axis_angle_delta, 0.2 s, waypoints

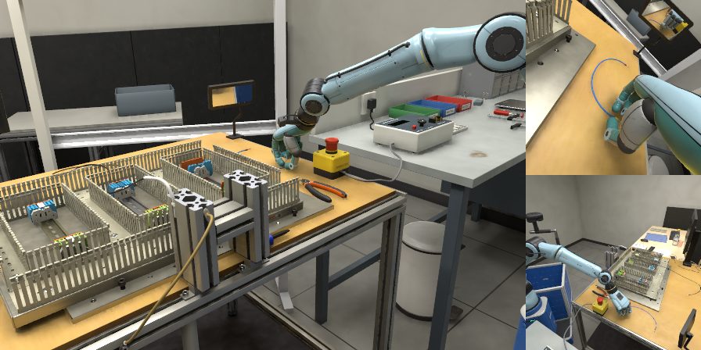R 654 686 -12, 0 0 -100, 81 58 0, 4, tips 21 40 128, 22 72 129, 7 52 88, -12 48 79, -26 46 71. Camera -552 633 436, 93 9 -36, 9 -100 -3

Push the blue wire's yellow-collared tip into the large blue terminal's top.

position: 0.0 0.0 -0.4; rotation: 0.91 0.18 -0.38 0.1; thumb: 0.0 0.0 0.0; index: 0.0 0.0 0.0; ring: 0.0 0.0 0.0; little: 0.0 0.0 0.0
